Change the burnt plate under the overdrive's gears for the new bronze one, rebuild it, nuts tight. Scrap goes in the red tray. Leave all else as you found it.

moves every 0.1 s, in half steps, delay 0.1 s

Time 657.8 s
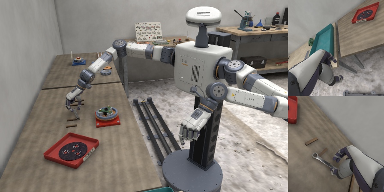C526 R389667546500600500411500455026t515526624i523567625m506567625r490540566l479539560e457590620 L544637427500600500584500554032t515486624i515421626m506457574r491460566l479461560e646605431

hold
hold
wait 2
R500498500
R500490500
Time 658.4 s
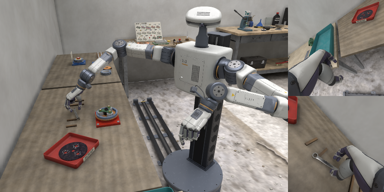C526 R389667546500600500411500455036t515522624i523572625m506572625r490540566l479539560e457590620 L544637427500600500584500554032t515486624i515421626m506457574r491460566l479461560e646605431

R502486500
hold
hold
R500500500
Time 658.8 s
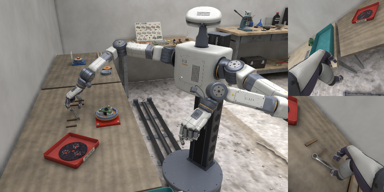C526 R389665546500600500411500455036t515522624i523572625m506572625r490540566l479539560e457589620 L544637427500600500584500554032t515486624i515421626m506457574r491460566l479461560e646605431

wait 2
Rt500497500i500504501m500498499
Rt500488501i498514502m499485490
Rt500477501i496523501m499473471
Rt500474500i495527498m500476459
Rt500478497i494519496m501488465
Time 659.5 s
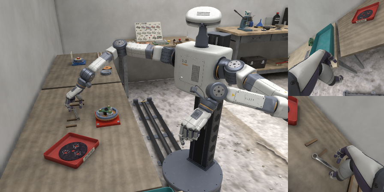C526 R389665546500600500411500455046t515510626i522586627m505556613r490540566l479539560e457589620 L544637427500600500584500554032t515486624i515421626m506457574r491460566l479461560e646605431

hold
Rm500498493
Rm500500495
hold
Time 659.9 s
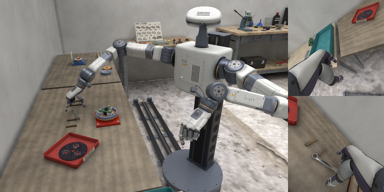C526 R389665546500600500411500455069t515489623i516602625m506543578r490540566l479539560e457589620 L544637427500600500584500554032t515486624i515421626m506457574r491460566l479461560e646605431

hold
hold
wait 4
R500488500
R500474500
